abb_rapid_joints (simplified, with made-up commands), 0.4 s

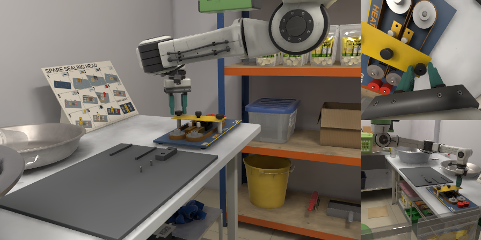R joints -2 81 85 68 -79 -91 -15, 814 -333 87, 0 0 -100, 76 64 0, 36. Torso joints 316. Base. Camera 206 779 348, 46 -86 -23, -88 -47 -4
MoveAbsJ [-2.2,80.9,84.9,67.5,-79.5,-91.1,-15.0], v10, fine, tool0;
g_MoveTo 36.0;
Set_torso [315.9];
Set_base [0.0,0.0,0.0];

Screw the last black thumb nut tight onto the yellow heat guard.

MoveAbsJ [-2.1,79.4,82.7,67.6,-77.4,-92.5,-69.9], v30, fine, tool0;
